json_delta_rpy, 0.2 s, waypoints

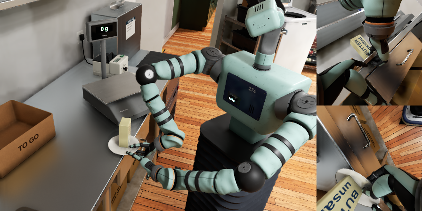R 441 -241 905, 81 -59 7, 5 -4 -100, 4, tips 13 32 104, 18 48 106, 3 49 105. L 449 -151 865, 5 -57 -82, -26 79 -56, 81, tips 13 11 103, 19 -99 100, 3 -126 89. Camera 915 535 1701, -52 -67 -53, -82 57 8

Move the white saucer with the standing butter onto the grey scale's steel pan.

{"right": {"position": {"x": 0.1, "y": 0.3, "z": 0.4}, "rotation": {"roll": -0.1, "pitch": 0.0, "yaw": 0.0}, "grip": 0.00, "thumb": {"thumb_x": 3.0, "thumb_y": 26.3, "thumb_z": -13.6}, "index": {"index_x": -2.2, "index_y": -20.0, "index_z": -9.5}, "middle": {"middle_x": 0.2, "middle_y": -8.9, "middle_z": -4.4}}, "left": {"position": {"x": 1.4, "y": -4.2, "z": -0.7}, "rotation": {"roll": 0.0, "pitch": -0.1, "yaw": 0.0}, "thumb": {"thumb_x": -0.1, "thumb_y": -0.4, "thumb_z": 0.2}, "index": {"index_x": 0.0, "index_y": -0.3, "index_z": 0.5}}}
